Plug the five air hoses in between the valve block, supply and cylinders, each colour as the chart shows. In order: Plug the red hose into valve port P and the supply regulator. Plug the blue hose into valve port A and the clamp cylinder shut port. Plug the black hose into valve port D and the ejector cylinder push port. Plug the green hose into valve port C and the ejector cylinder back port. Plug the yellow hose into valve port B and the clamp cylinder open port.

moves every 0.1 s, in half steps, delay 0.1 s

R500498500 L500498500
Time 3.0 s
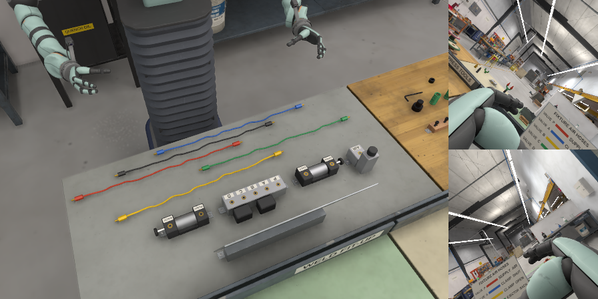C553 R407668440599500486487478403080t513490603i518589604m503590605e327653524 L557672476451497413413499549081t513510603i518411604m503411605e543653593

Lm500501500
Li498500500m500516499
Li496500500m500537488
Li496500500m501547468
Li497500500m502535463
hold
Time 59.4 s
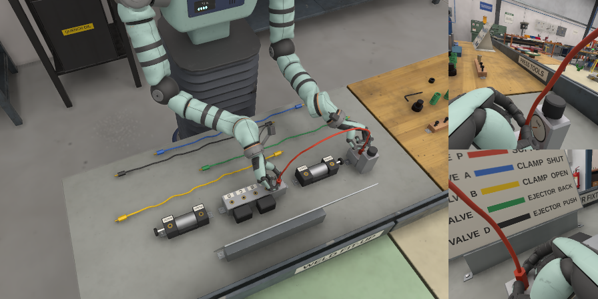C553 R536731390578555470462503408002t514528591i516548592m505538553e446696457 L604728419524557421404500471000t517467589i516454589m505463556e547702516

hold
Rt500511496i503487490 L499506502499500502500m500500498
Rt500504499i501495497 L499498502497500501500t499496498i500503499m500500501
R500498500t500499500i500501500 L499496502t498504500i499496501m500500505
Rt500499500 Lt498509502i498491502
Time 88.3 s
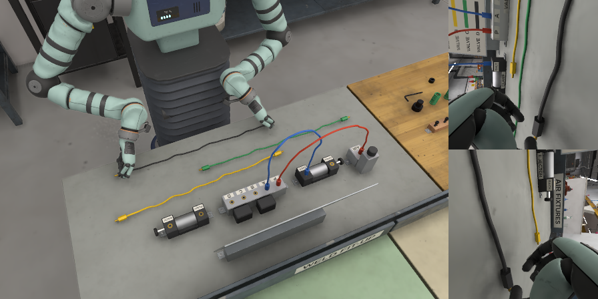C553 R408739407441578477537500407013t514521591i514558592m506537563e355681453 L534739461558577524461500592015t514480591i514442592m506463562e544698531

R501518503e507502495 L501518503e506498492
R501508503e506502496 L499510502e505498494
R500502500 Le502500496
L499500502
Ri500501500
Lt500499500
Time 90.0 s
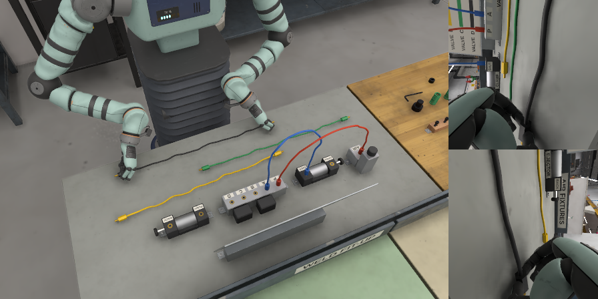C553 R408743407442578477537500407004t515526590i515549591m506537563e356682452 L534743461558578524461501592004t514474591i515451592m506463562e546697530

R500494500t501510496i502490495m500500497 L499496502499500502500t502485492i503514491
R503482495503502495500t501505498i501495497m500500497 L504484495497498507500i503513492m500500497
R506468487506506487500 L508468488496494513500t502486494i503513493m500500497
R509452477510510478500m500500497 L510452478492490521500t501491496i502509496
R509442471513512473500t500507497i501493497e482468478 L512442470491488529500t501493497i501507497m500500497e504496495
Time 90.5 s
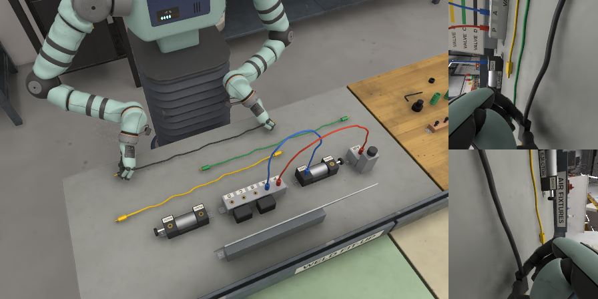C553 R409740406445581480535501406003t515527590i515548591m506537558e355681451 L535740459553581524459500591003t514473590i515452591m506463558e546697530

R512440470514514471500e483466474 L511442468490486531500e501498489
R513444468514514471500m500500498 L510444469490486531500m500500498e493504486
R511446468515514469500t501509496i502491496m500500498 L508448469490486531500m500500498
R511450468514514471500t501511495i502490494m500500498 L509452467488486530500m500500498
R511454468512514470500t501512494i502489493m500501498 L507454466486484529500
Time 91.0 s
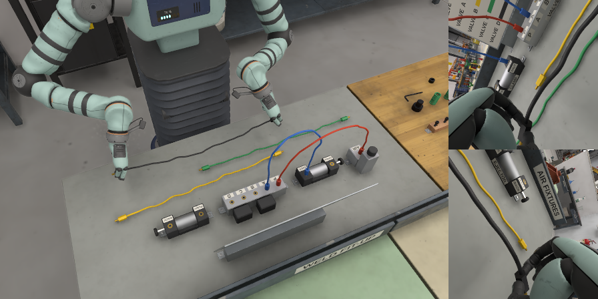C553 R412725398468595497524505403003t515527590i515548592m506537555e350672445 L537726450524595521448494585003t515473590i515452592m506463555e545698527

R511458468512516470500t501514493i502487492 L505458467486484529500
R513462468510516469500t502515492i503486491 L503462466484486528500
R513464468508514469500t502516492i502485490 L501466465483484525500e491502473
R513468468507514468500 L499470464482484524500
R513474468504514469500 L499474464481484526500
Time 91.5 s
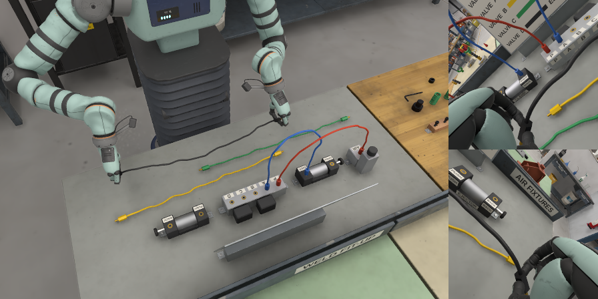C553 R417715389497599511512511401003t514527590i515548592m506538553e349667442 L537715440495599509438490578003t515473590i515452592m506463553e540700521

R515478469502514468500 L498476462479484525500
R516482470500514467500 L498480462478484523500
R517486468499512469500 L497486461477484520500t501492496i502508495m500499499
R517490468498510468500 L497492461473484518500t501490495i502510494
R520494467496510467500 L495496460473486520500t501488494i502511493
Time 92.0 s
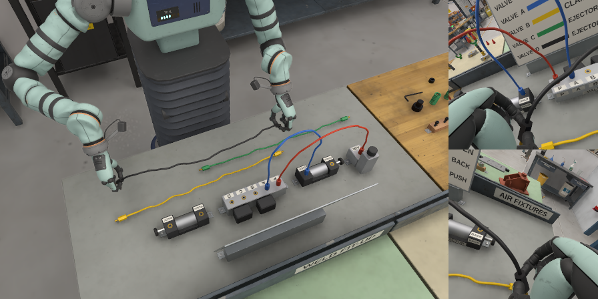C553 R422710379529595512503511401003t514527590i515548592m506538553e349667443 L535710428472595487430489570003t515473590i515452592m506463553e537700516

R524500469496510467500 L489500457473488520500t502487493i503513492
R539506474494508466500 L474506448472488517500t502485492i502514490
R557510478494506466500 L458512440470488517500i501515490
R573514486494504471500 L444516436473488516500i503515490e483502481
R582518495494502475500 L434518433476490513500e495498469
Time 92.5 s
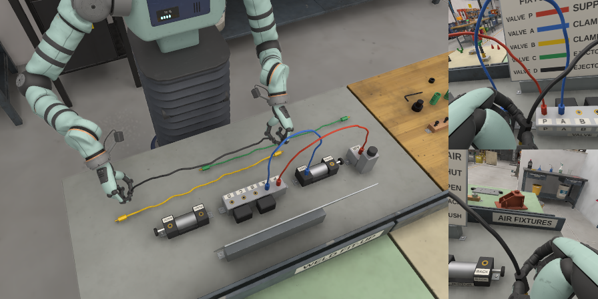C553 R432711370558581505498508400003t514527590i515548592m506538553e355677445 L529711412459582460423492563003t514473590i516452592m506462553e533701514

R589522500496502476500 L432522434477492511500e499494460
R591524499495504478500 L430526433480492510500e504488451
R589528498496504480500 L432530434482490509500e504484440
R584532496497502483500 L440532436484490510500e499482437
R567530494497502488500 L454530447488492507500e495482445
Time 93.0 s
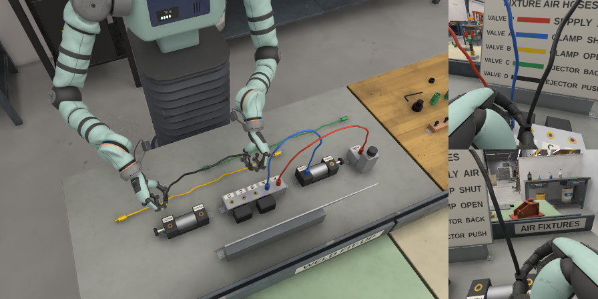C553 R457717368575567501497505400003t514527590i515548592m506538553e374690446 L511718393456568441418495557003t514473590i516452592m506462553e532699502

R547524494498502490500 L472524462491494505500e496484458
R525512499 L486512482
L497502496
Lt502489495i502511493
Lt501494497i501507495
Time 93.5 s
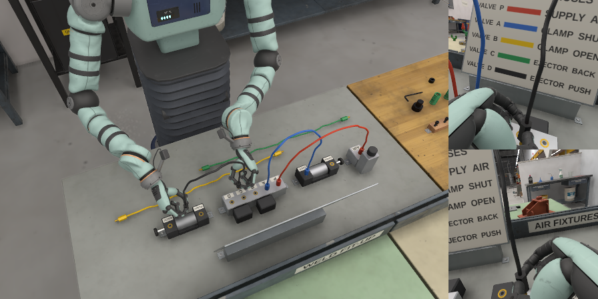C553 R468723367579561499496504400003t514527590i515548592m506538553e384694445 L504724383456562435415495553003t514473590i516452592m506462553e531696493

R502498501 L500498500
R514500498 L494498490
R528500498 L486500478t501493497i501507496
R538502498 L481504466
R545504499 L480508464
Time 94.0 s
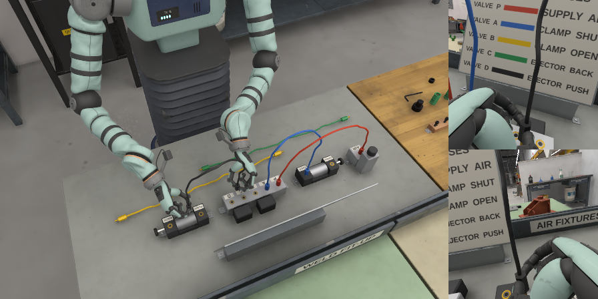C553 R471724366579561499496504400003t514527590i515548592m506538553e387694445 L502724380456562435415496553004t515473590i515452591m506462553e529695491

R533506500 L483508474t501492497
R518506500 L491506487t501491496i502509495
Lt501492497i502508496
R501498503 Lt500493497i501507496
hold
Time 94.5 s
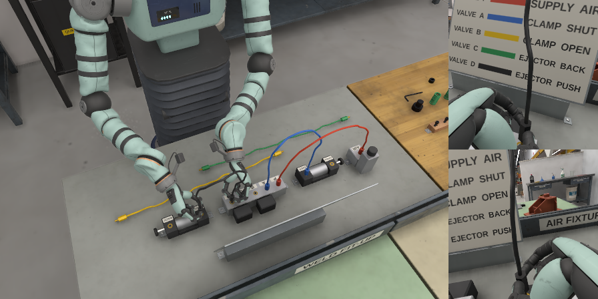C553 R478726365579561499496504400003t514527590i515548592m506538553e394695444 L499727374456562435415496553004t515473590i516452592m506462553e525693484

hold
Lt501493497
hold
L502498501
R501500503 L504502500
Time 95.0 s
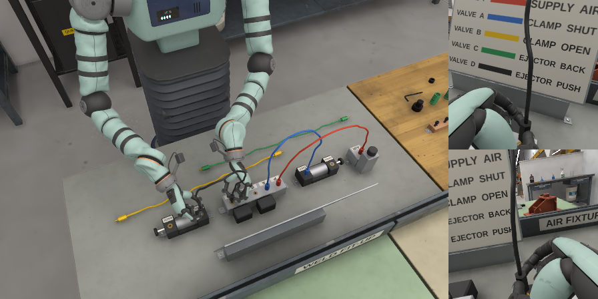C553 R478726366579561499496504400003t514527590i515548592m506538553e394695444 L499727374456562435415496553004t515473590i515452592m506462553e525693484

L504502500
L502502501
R499498502 L501502503
L499504502
L498504504
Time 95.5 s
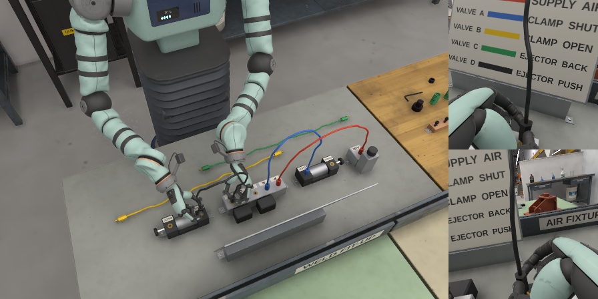C553 R478727366579561499496504400003t514527590i515548592m506538553e394695444 L499728374456562435415496553004t515473590i515452592m506462553e525693484

R501502503 L498504504
R501506503 L498504504
R498508504 L498504504
R498508504 L496504503t500491496i502509495
Lt500489495i502511494
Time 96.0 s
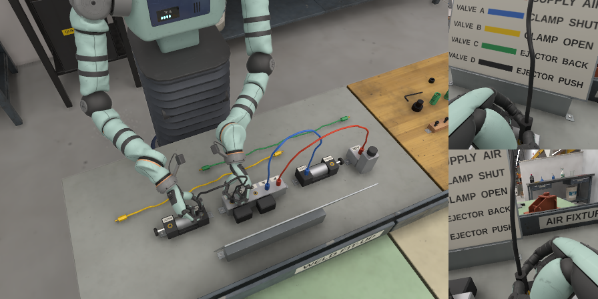C553 R478728366579561499496504400003t515527590i515548592m506538553e394695444 L499730374456562435415496553004t516473590i515452591m506462553e524693484

L499500502t500488494i502512493
Lt500486493i501513491e507496495
Lt501485492i500514490
hold
hold
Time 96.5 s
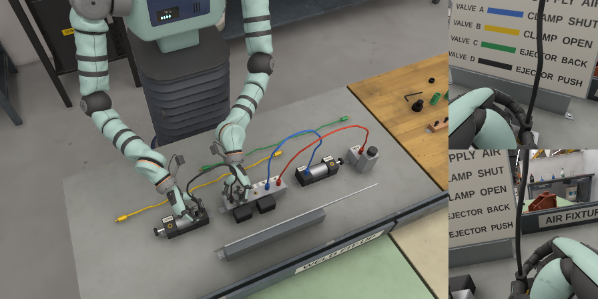C553 R478729366579561499496504400003t515527590i515548592m506538553e394695444 L498730374456562435416496553003t515473590i517452591m506462553e525693484

hold
Rt503516492
hold
hold
hold
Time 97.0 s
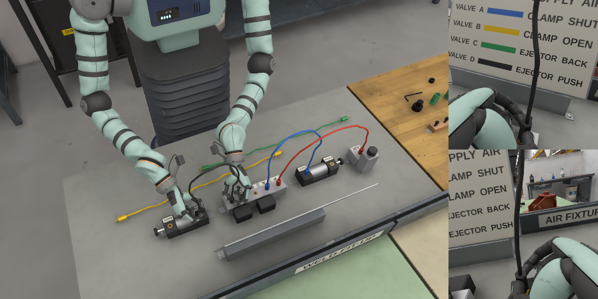C553 R478729366579561499496504400003t515527591i515548592m506538553e394695444 L499730374456562435416496553003t515473590i516452592m506462553e525693484

hold
hold
hold
hold
hold
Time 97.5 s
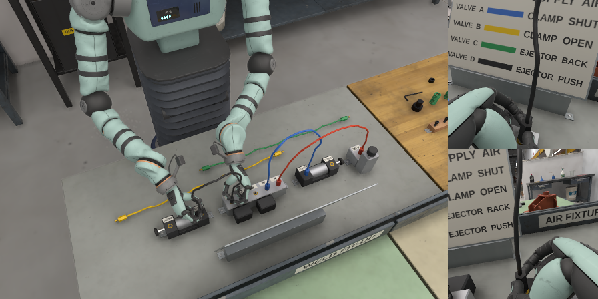C553 R478729366579561499496504400003t515527591i515548592m506538553e394695444 L499730374456562435416496553003t515473590i516452592m506462553e525693484

hold
hold
hold
hold
hold
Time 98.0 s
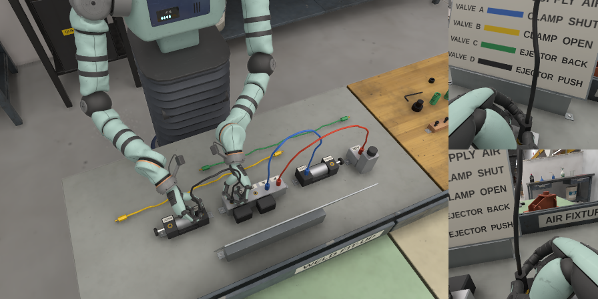C553 R478729366579561499496504400003t515527591i515548592m506538553e394695444 L499730374456562435416496553003t515473590i516452592m506462553e525693484

hold
R500502504 L500504504
R500506504 L500508504
R500510504 L500512504
R500514504 L500514504
R503516504 L500512504
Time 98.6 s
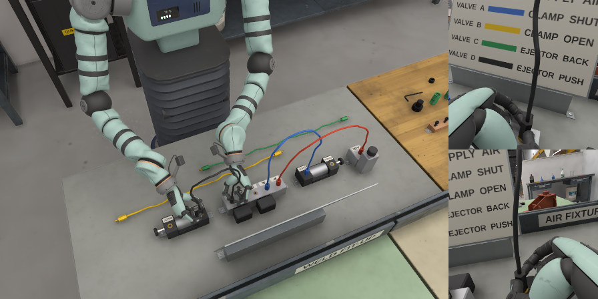C553 R478730366579561499496503400003t517528590i515548592m506538553e394695444 L499731374456562435415496553003t516473590i516452592m506462553e525693484

R503514504 L499510502
L499506502
Rt499514493
hold
hold
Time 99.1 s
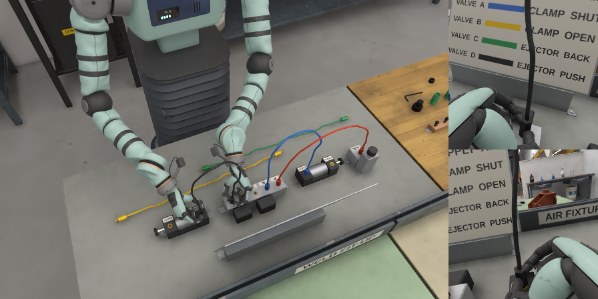C553 R478732366579561499496503400002t517528590i515548592m506538553e394695444 L499733375456562435416496553003t516473590i516452592m506462552e524693484

hold
R501504507
R500504509 L499500502
R500504509t499513493i504484488
R500504509 L498498504
hold
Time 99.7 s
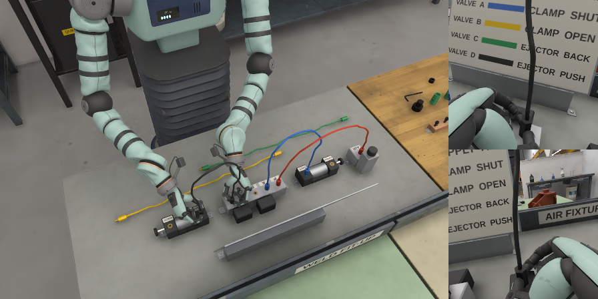C553 R478732366579561499496503400002t517529590i515549592m506538553e394696444 L499733374456562435415496553003t516473590i516452592m506462552e524693484

hold
hold
hold
R500500504t499509496i503486492 L499498502t501488495i502511493
R501498503t500503499i501495498 L502498501t500496499i500504498
Rt500499500i500501500 L501498503500500500500t500501500i501500500
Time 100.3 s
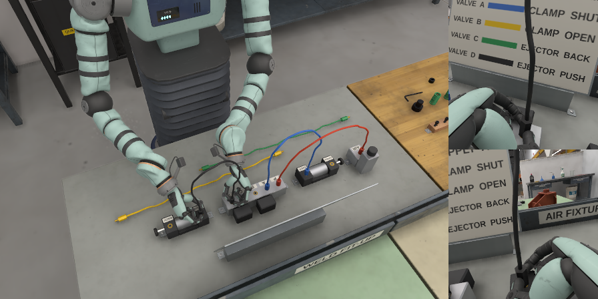C553 R478732366579561499496503400002t517529590i515549592m506538553e394696444 L499733374456562435416496553003t515473590i515452592m506462552e524693484

R499498502t500499500 Lt500502500i500499500
R495498502t500498500i500502500 L505498507t500502500i500498500
R488496501t500497500i500502499 L509496513t500503500i500497500
R478492505499498502500t499494501i499507499m500500501 L513492524502502496500t500506501i500493500m500500502
R468488507497498505500t498493500i499507499m500499505 L518490535505504494500t499506501i499492500m500501505
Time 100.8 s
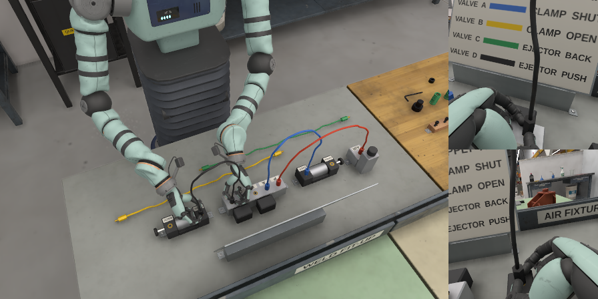C553 R477732366579561499496504400005t517527590i515552592m506538553e393696445 L500733376456562435416496553007t515476590i515450592m506462552e525694485

R466486510497496516500t498496501m500498506 L521488543511506485500t499502500
R464486514494494526500t499498500i500502500m500499506 L526486548518508477500m500500505e538502523
R470486517493494528500m500500505 L527484551521510475500m499500505
R477486520495494529500t499500500 L530486552522512473500
R481486526494492531500 L538486556522512473500m500501503
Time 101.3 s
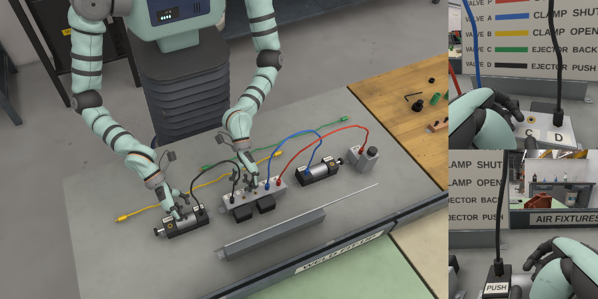C553 R467730369568573499500500400014t515521590i514559591m506536560e386695446 L506730388463576446419502559015t514480591i515442592m506463559e534695493

R486486529494492531500 L542484560524510474500
R492486531494492531500 L551484564524510474500m500500501e543494530
R496486536494492531500 L559486566522512473500e551488533
R502488538494492531500 L565488569522512473500e550488539
R505488540494494531500 L569488569521510475500e549486541
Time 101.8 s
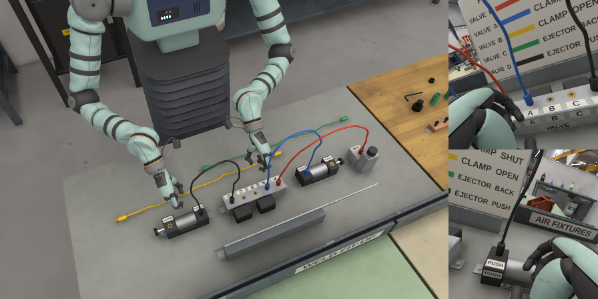C553 R463727377544590499508495400014t514521590i514559592m506536562e384695448 L519727405480592467428509568014t514479591i515442592m505464562e545694502

R510488545494494531500 L574490569520508476500e552482545
R513490546495492529500 L577490566518508477500e552476545
R516492545494492531500m500500501 L577492566518508477500e553470547
R520492547494492531500 L577494566518508480500e551466547
R523492549495492529500 L579496562518508480500e549462546
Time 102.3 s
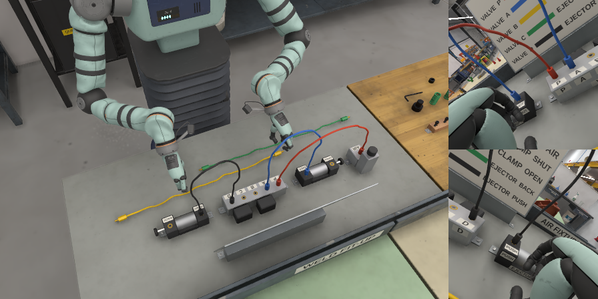C553 R465725389517599496516493402014t514521591i514559592m506536562e390697450 L540725424500599485436512576014t514479591i515442592m505463562e560689515

R523494549494494531500 L579496562517508479500e548458547
R526496548492494530500 L578496559516506481500e546452547
R529500547493492528500 L578498559516506481500e543448545
R527502546494492531500 L580500560516508481500e539446543
R526504543494494531500 L579500558517508479500e534446541
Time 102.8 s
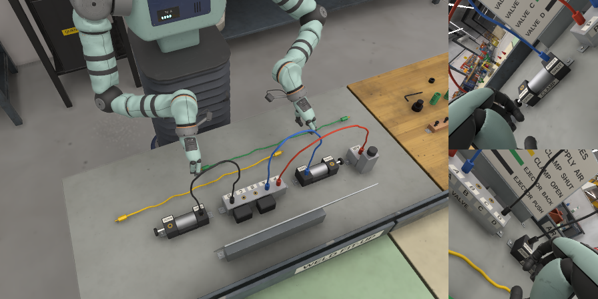C553 R471725401489599489525493403014t514521591i514559592m506536563e402700454 L563725441518598500444510582014t514479591i515442592m505463562e573676529

R527504542495494529500 L580502556517508479500e530446534
R526506539495494529500 L580504556518508477500e525446532
R522510533494492531500 L578508555520508476500e519454525
R517512528494492531500 L576510554520508476500e515460520
R514516522495494529500 L564516546521510475500e508476511
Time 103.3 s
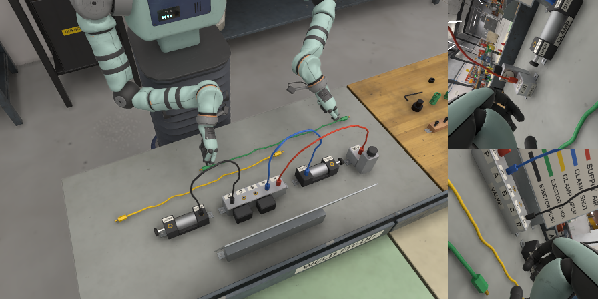C553 R478727412462591483533496406014t514521591i514559592m506536563e415700459 L587727457538592513453507588014t514479591i515442592m505463562e581661539

R512516517494494526500e530492492 L550518535521510475500
R507516512496494522500e521492484 L528516520518508477500
R502512505497496516500e515494487 L511510510512506484500
R499504502498498508500 L501504503506504492500
hold
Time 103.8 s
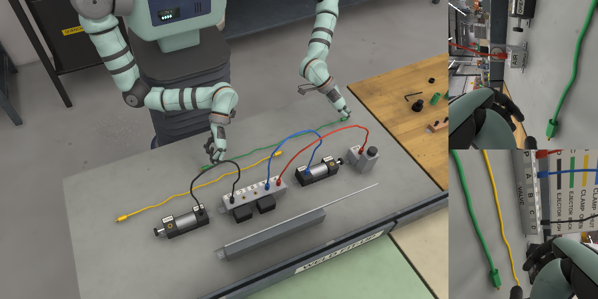C553 R480731416442578476538500408014t514521591i514559592m506536563e422699458 L600731466557578524461500592014t514479591i515442592m505463562e582659540

R497498501
hold
hold
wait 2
R496498500 L497494501
hold
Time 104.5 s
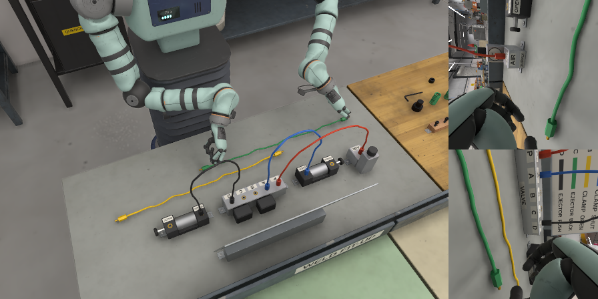C553 R480731416442578476539500408014t514521591i514559592m506536563e423699457 L600732465558578524462500593014t514479591i515442592m505463562e581659539

L497496501
hold
hold
R490504493 L509504500500498500500
R481512484500502500500 L517514501
R481530484 L514530502500498500500
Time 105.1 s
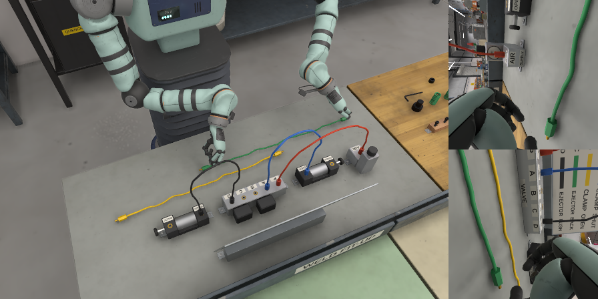C553 R479733414442578476539500408014t514521591i514559592m506536563e422699457 L601733465558578524461500592014t514479591i515442592m505463562e581660539

R486546491501502498500 L508544502
R491542496 L504538502500498500500
R496526500 L500524500
R497514501 L497514501
R499508502 L497508501
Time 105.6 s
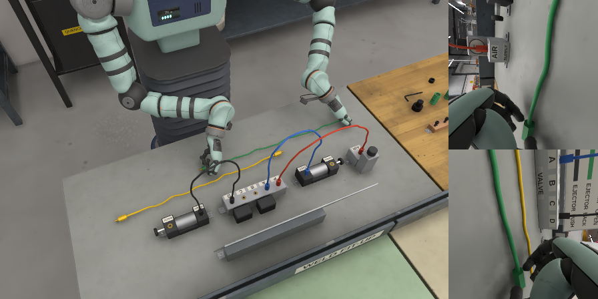C553 R476742413442578477537500407014t514521591i514559592m506536563e420699455 L603742465557578525460500592014t514479591i515442592m505463562e579665537

R497504501
hold
hold
Rt501505500i500495500 Lt500495500i500505500
R497498501
Li501505500
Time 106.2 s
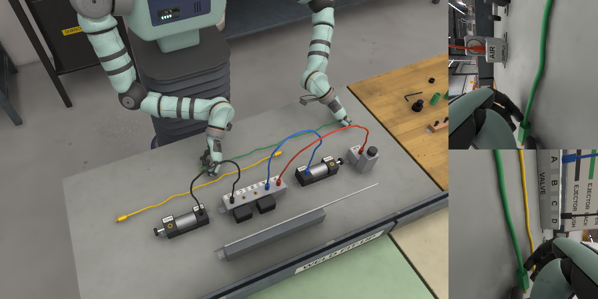C553 R477743412442578477537500407013t514522590i514558591m506536563e420699455 L603743465557578525460500592013t514479591i514442592m505463562e578666537

Ri501495500 L499498502i501505500
R499500502 Li501505500
Rt500501500i500496500 Lt500498500i500505500
Rt500502500i500496500 Lt500498500i500505500
Ri501496500 Lt500497500i500505500
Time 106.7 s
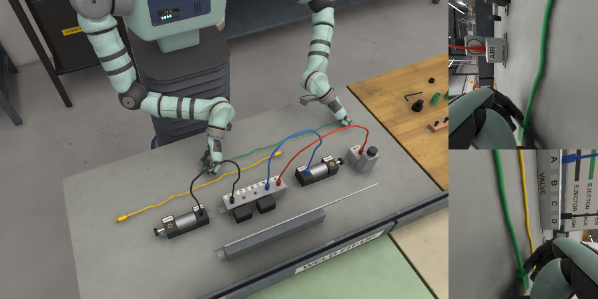C553 R477743412442578477537500407005t514526590i515552591m506536563e420699455 L603743465557578525460500592005t514474591i515449592m505463562e578666537

R497500501t501503500i501496500 Lt501499499i501502499
Rt501501499i500498499 Lt501493496i501507496m500500498
R497498501501500498500t501507496i501493496m500500498 L498496504t502487493i503512492m500500497
R496486500503502493500t502513493i502488493m500500497e491500496 L497482501497496505500t502486492i503513491
R494468499506506487500t502512494e486502498 L496466498493494514500t502486493i503514492m500500497
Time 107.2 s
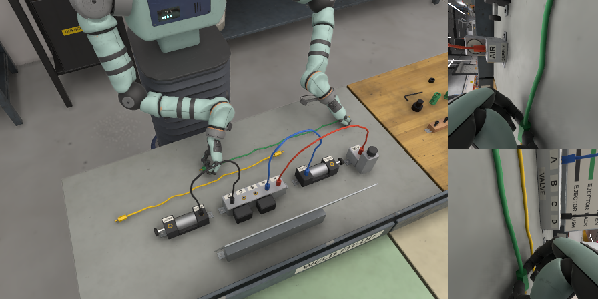C553 R477743412442578477537500407002t514528590i515549591m506536562e420699455 L603743466557578525460500592003t515473590i515451591m505463561e578666537

R490450497510510478500t501509497i500491496m500500497e482504505 L493450497491490523500t501491496i502510496
R486440493516514472500t502509496i498491495m500500497e478506509 L487440494491486529500t500493497i501507497m500500497
R479440488516514472500t502510495i498489494 L479438488490486531500t501491496i502509495
R475442483514514471500t502512493i501487492m500500497 L473440483489486532500t501490495i502510494m500500497e519452498
R467446480514516471500t503514493i500487491 L468444478489486532500t501488494i502512493e516458494
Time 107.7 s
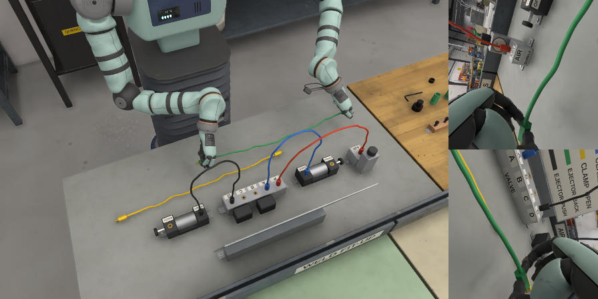C553 R474731411459591491528504404001t514528590i519549592m506537557e414700456 L600731464536590523451497587003t515473590i516452592m505463557e583656539

R465450476515516469500t503514493i499486491m500500497 L461448475489484532500t502487493i501513492m500500498e512468493
R460456472512516470500i501486490e475504501 L455452469487484532500t502486492i500514490m500499498
R455460469510516469500t503516491i503484490m500501498e461498484 L449456467485484531500t503484491
R454462467508516469500e447492472 L443462462484484528500t503484491
R450466465508516469500e445492476 L440466458483484527500t502488494i502511493m500500499
